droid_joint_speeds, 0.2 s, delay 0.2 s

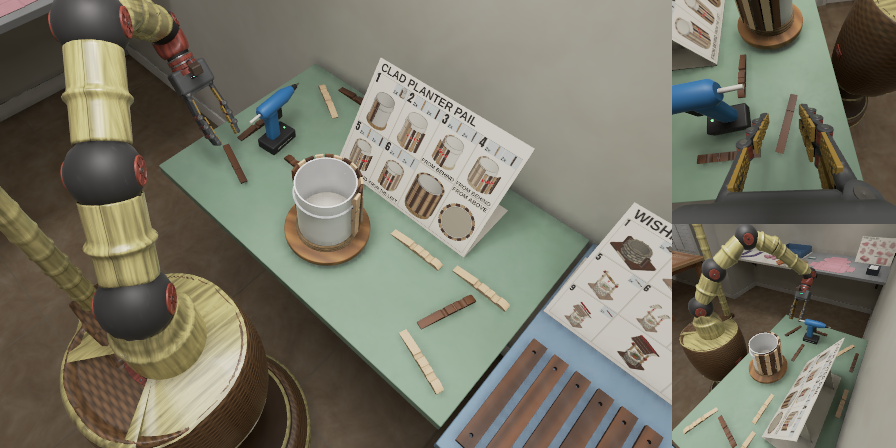R joints -50 35 10 84 -23 82 -27, 457 341 107, -2 -61 -79, -100 6 -2, 49. Torso joints 123. Base. Camera 23 -472 1001, 40 38 -83, 69 -72 0

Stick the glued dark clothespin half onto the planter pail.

[0.48, -0.55, 0.28, 0.67, 0.68, -1.32, -0.39, 0.73, 0.000, 0.000, 0.000, 0.00]
